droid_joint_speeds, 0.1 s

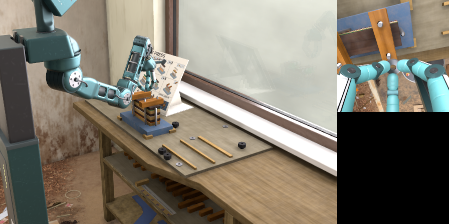R joints -26 55 92 16 -108 167, 551 260 245, 0 1 -100, -66 -75 -1, 14, tips 0 -14 151, 14 8 151, -14 8 151. Torso joints 588. Base. Camera -389 -1536 926, 47 80 -37, 86 -51 0

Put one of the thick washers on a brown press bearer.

[-0.04, -0.17, 0.00, -0.01, 0.17, -0.05, 1.00, 0.000, 0.000, 0.000, 0.000, 0.000, 0.000, 0.000, 0.000, 0.000, 0.001, 0.000, 0.000, 0.00]
